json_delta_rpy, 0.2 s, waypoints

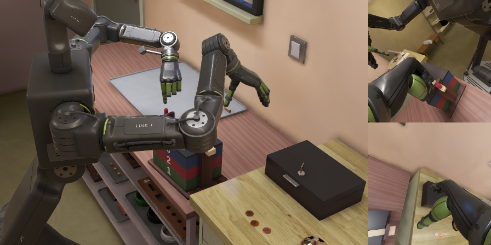R 560 -29 366, 0 0 -100, 100 0 0, 96, tips 15 -12 123, 21 106 124, 4 106 125, -13 107 122, -28 104 102. L 353 236 244, -5 -27 -96, 17 95 -28, 0, tips 21 -44 80, 18 -48 124, 6 -44 74, -10 -40 66, -22 -39 60. Base. Camera 123 -1262 1108, 16 83 -54, 98 -19 0

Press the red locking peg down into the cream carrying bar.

{"right": {"position": {"x": 0.7, "y": 0.5, "z": -0.4}, "rotation": {"roll": 0.1, "pitch": -0.1, "yaw": 0.0}, "thumb": {"thumb_x": 0.0, "thumb_y": 0.1, "thumb_z": 0.0}}, "left": {"position": {"x": 1.0, "y": 1.1, "z": -2.2}, "rotation": {"roll": 0.1, "pitch": -0.4, "yaw": 8.6}, "thumb": {"thumb_x": 0.0, "thumb_y": 0.3, "thumb_z": 0.5}, "index": {"index_x": 0.0, "index_y": -0.1, "index_z": 0.0}, "middle": {"middle_x": 0.0, "middle_y": 0.0, "middle_z": -0.1}, "ring": {"ring_x": -0.2, "ring_y": -0.2, "ring_z": 0.0}, "little": {"little_x": 0.6, "little_y": 0.1, "little_z": 0.6}}}
